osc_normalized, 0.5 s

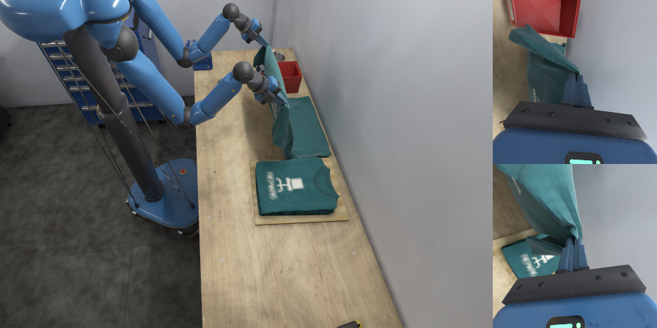R 628 -251 1247, 73 0 -68, 68 0 73, 3. L 631 171 1246, 73 0 -68, 68 0 73, 2. Base. Camera 349 -1059 1991, 10 58 -81, 99 -14 3

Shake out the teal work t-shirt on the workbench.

[-0.331, -0.002, -0.324, -0.008, 0.156, -0.007, 0.94, -0.334, -0.001, -0.322, 0.006, 0.170, -0.003, 1.00, 0.000, 0.000, 0.000]
